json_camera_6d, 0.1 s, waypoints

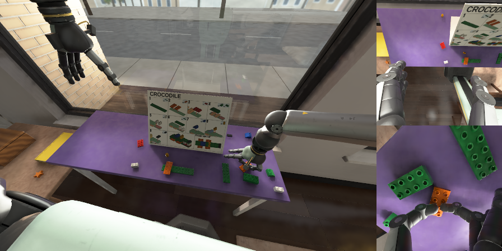R 289 201 631, 1 68 74, -78 -46 43, 2, tips 0 -11 128, 23 103 129, 0 9 130, -23 99 133. L -310 -156 417, 0 68 73, 98 16 -15, 126, tips 0 76 145, 23 -74 147, 0 -74 147, -23 -74 147. Base. Camera 610, 0 -68 -73
{"right": {"position": [0.289, 0.201, 0.631], "rotation": [-0.628, 0.574, -0.525, -0.778, -0.459, 0.429], "gripper": 0.002, "thumb": [0.000, -0.011, 0.128], "index": [0.023, 0.103, 0.129], "middle": [0.000, 0.009, 0.130], "ring": [-0.023, 0.099, 0.133]}, "left": {"position": [-0.310, -0.156, 0.417], "rotation": [0.215, -0.717, 0.664, 0.977, 0.157, -0.147], "gripper": 0.126, "thumb": [0.000, 0.076, 0.145], "index": [0.023, -0.074, 0.147], "middle": [0.000, -0.074, 0.147], "ring": [-0.023, -0.074, 0.147]}, "base": [0.000, 0.000, 0.000]}

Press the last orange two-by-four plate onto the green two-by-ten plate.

{"right": {"position": [0.290, 0.203, 0.631], "rotation": [-0.628, 0.565, -0.536, -0.779, -0.459, 0.429], "gripper": 0.003, "thumb": [0.000, -0.011, 0.129], "index": [0.023, 0.103, 0.129], "middle": [0.000, 0.009, 0.130], "ring": [-0.023, 0.103, 0.129]}, "left": {"position": [-0.310, -0.155, 0.417], "rotation": [0.215, -0.717, 0.663, 0.977, 0.157, -0.146], "gripper": 0.126, "thumb": [0.000, 0.076, 0.145], "index": [0.023, -0.074, 0.147], "middle": [0.000, -0.074, 0.147], "ring": [-0.023, -0.074, 0.147]}, "base": [0.000, 0.000, 0.000]}
